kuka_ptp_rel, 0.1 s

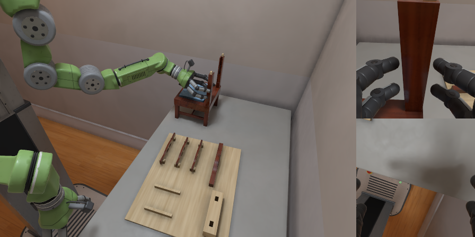R joints -7 -35 88 56 126 141 -161, 440 -150 128, 0 1 -100, 39 -92 -1, 126, tips 18 -74 147, 18 74 147, -18 74 147, -18 -74 147. L joints 52 -15 68 44 78 -66 43, 575 543 205, 94 5 -34, 5 -100 1, 39, tips 18 28 146, 18 -27 146, -18 -28 146, -18 28 146. Torso joints 733. Base. Camera 810 -264 735, -33 69 -64, 90 43 0

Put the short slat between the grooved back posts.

R: PTP_REL {A1 0.01, A2 -0.07, A3 0.03, A4 0.05, A5 0.00, A6 0.00, A7 -0.01}
L: PTP_REL {A1 0.72, A2 -1.13, A3 0.78, A4 0.79, A5 0.43, A6 -1.00, A7 0.33}
L: GRIP(40.2)
